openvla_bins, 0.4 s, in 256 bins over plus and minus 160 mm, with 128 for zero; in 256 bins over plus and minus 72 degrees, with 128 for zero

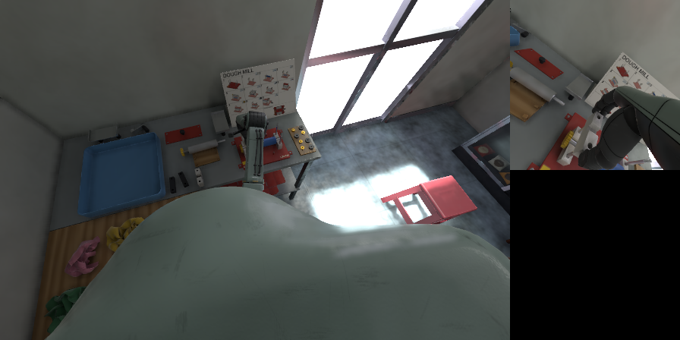R -54 -173 975, 0 45 89, -30 -85 43, 81, tips 18 7 149, 31 107 150, 8 108 150, -13 52 67. Base. Camera 1751, 0 -45 -89

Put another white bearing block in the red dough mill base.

128 146 163 128 128 128 148 128 127 128 128 128 128 128 129 128 128 128 128 128 128 128
